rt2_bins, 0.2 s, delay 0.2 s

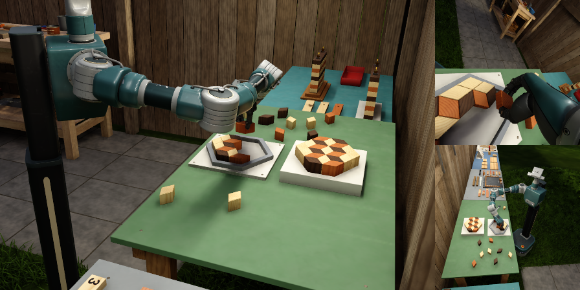R 557 -43 101, -1 0 -100, -11 99 0, 30, tips 15 24 124, 23 69 126, 6 69 125, -10 43 56, -22 42 51. Base. Camera -20 -1319 650, 32 85 -41, 94 -35 1

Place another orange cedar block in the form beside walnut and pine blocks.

0 128 133 125 127 128 135 215 128 128 128 128 128 128 128 128 128 128 128 128 128 128 128 128 128 128
